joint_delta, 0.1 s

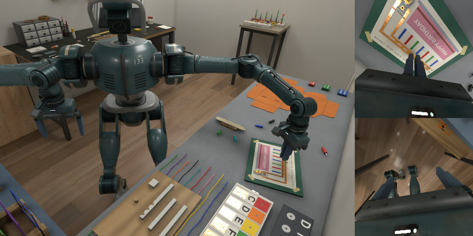R joints 106 55 -88 122 -74 98 -112, 363 -204 132, 0 0 -100, 0 -100 0, 110. L joints 110 69 -119 62 102 -83 -99, 472 578 43, 4 -2 -100, -100 -2 -3, 6. Torso joints 264. Base. Camera 1031 80 635, -81 13 -57, 14 99 3

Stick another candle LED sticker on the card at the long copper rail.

L498497501494503498491502
